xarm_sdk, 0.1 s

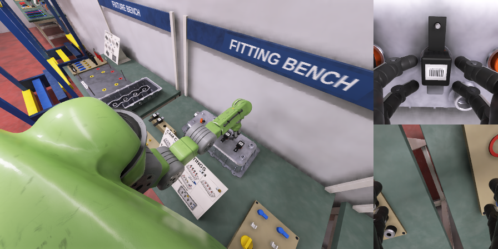R 147 -494 167, 0 0 -100, 42 91 0, 126, tips 18 -74 147, 18 74 147, -18 74 147, -18 -74 147. L 620 103 96, 0 0 -100, 12 99 0, 44, tips 18 30 147, 18 -30 146, -18 -30 146, -18 31 146. Base. Head 38 53. Camera 92 44 803, 47 37 -80, 61 -79 0
right.set_servo_cartesian([147.2, -494.3, 167.2, -179.8, 0.1, 154.9])
right.set_gripper_position(850)
right.move_thumb(18.4, -73.8, 146.7)
right.move_index(18.4, 73.7, 146.7)
right.move_middle(-18.4, 73.7, 146.7)
right.move_ring(-18.4, -73.7, 146.7)
left.set_servo_cartesian([619.7, 103.0, 96.4, 179.9, -0.1, 172.9])
left.set_gripper_position(300)
left.move_thumb(18.3, 30.3, 146.6)
left.move_index(18.4, -30.1, 146.4)
left.move_middle(-18.4, -29.9, 146.2)
left.move_ring(-18.4, 30.5, 146.2)
base.move(0.0, 0.0, 0.0)
head.move(37.9, 53.0)

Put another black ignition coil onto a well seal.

right.set_servo_cartesian([147.2, -494.3, 167.1, -179.8, 0.1, 154.9])
right.move_index(18.4, 73.6, 146.7)
right.move_middle(-18.4, 73.6, 146.7)
left.set_servo_cartesian([617.5, 108.4, 116.5, 179.9, -0.1, 172.9])
left.set_gripper_position(216)
left.move_thumb(18.3, 23.3, 144.6)
left.move_index(18.4, -20.1, 144.4)
left.move_middle(-18.4, -19.9, 144.3)
left.move_ring(-18.4, 20.5, 144.2)
base.move(-0.1, 0.0, 0.0)
head.move(37.8, 53.0)
